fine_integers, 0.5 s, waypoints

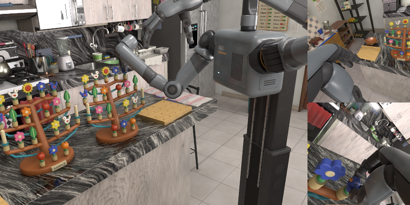R 416 -626 354, -12 -19 -97, 5 -98 19, 5, tips 17 29 123, 24 58 125, 6 44 67, -13 41 60. L 531 278 641, -2 -34 -94, -96 26 -7, 96, tips 17 13 122, 29 -106 123, 6 -107 125, -18 -107 121. Base. Camera 836 969 743, -33 -88 -35, -93 36 -3
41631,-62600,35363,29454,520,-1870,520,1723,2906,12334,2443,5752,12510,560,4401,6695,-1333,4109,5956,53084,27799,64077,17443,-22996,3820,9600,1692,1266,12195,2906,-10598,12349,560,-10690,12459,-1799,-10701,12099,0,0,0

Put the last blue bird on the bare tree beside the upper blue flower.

41621,-62536,35265,29454,524,-1879,756,1714,2696,12332,2443,5856,12496,560,4400,6762,-1319,4062,5980,53091,27789,64073,17443,-22995,3817,9600,1692,1267,12195,2906,-10597,12349,560,-10690,12459,-1799,-10701,12099,1,0,2
